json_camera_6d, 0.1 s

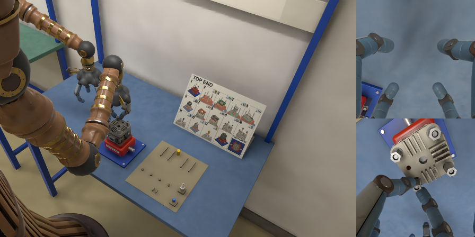R -285 -14 1306, -9 71 70, -95 -26 15, 8, tips 0 -13 179, 126 0 172, 0 14 179, -122 0 174. L -458 -123 1498, -9 72 69, -63 -58 52, 101, tips 0 60 179, 61 0 179, 0 -60 179, -60 0 179. Base. Camera 1108, 9 -71 -69
{"right": {"position": [-0.285, -0.014, 1.306], "rotation": [-0.290, 0.654, -0.698, -0.953, -0.263, 0.150], "gripper": 0.008, "thumb": [0.000, -0.013, 0.179], "index": [0.126, 0.000, 0.172], "middle": [0.000, 0.014, 0.179], "ring": [-0.122, 0.000, 0.174]}, "left": {"position": [-0.458, -0.123, 1.498], "rotation": [-0.775, 0.386, -0.501, -0.626, -0.582, 0.520], "gripper": 0.101, "thumb": [0.000, 0.060, 0.179], "index": [0.061, 0.000, 0.179], "middle": [0.000, -0.060, 0.179], "ring": [-0.060, 0.000, 0.179]}, "base": [0.000, 0.000, 0.000]}

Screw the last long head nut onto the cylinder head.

{"right": {"position": [-0.287, -0.015, 1.305], "rotation": [-0.646, 0.495, -0.580, -0.758, -0.505, 0.413], "gripper": 0.000, "thumb": [0.000, 0.004, 0.169], "index": [0.123, 0.000, 0.174], "middle": [0.000, -0.009, 0.164], "ring": [-0.116, 0.000, 0.177]}, "left": {"position": [-0.459, -0.123, 1.498], "rotation": [-0.775, 0.386, -0.501, -0.626, -0.582, 0.520], "gripper": 0.101, "thumb": [0.000, 0.060, 0.179], "index": [0.062, 0.000, 0.179], "middle": [0.000, -0.060, 0.179], "ring": [-0.060, 0.000, 0.179]}, "base": [0.000, 0.000, 0.000]}
